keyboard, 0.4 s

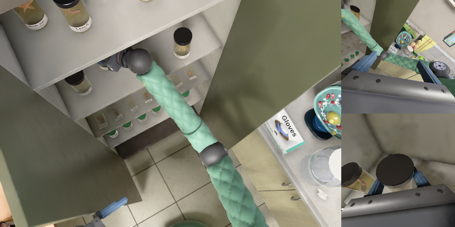R -264 1013 527, -77 48 42, 48 0 88, 68. L -85 778 -60, 76 38 54, 65 -32 -69, 110. Camera 1126, 0 96 27, 100 0 0

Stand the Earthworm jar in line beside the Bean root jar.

R> d79 f3 s15 q4 x13 L> d2
